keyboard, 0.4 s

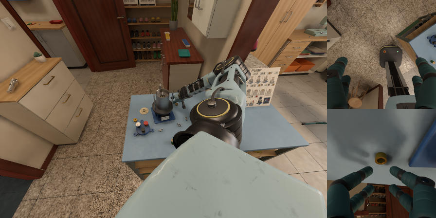R 107 649 644, -18 83 53, -95 0 -32, 27, tips 18 -22 131, 19 22 131, -19 22 131, -19 -22 131. L -425 137 -17, 0 100 0, 55 0 84, 112, tips 19 66 131, 19 -66 131, -19 -66 131, -19 66 131. Base. Head -57 50. Camera 697, 0 77 64, 100 0 0

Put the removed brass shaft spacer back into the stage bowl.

R> f14 x1
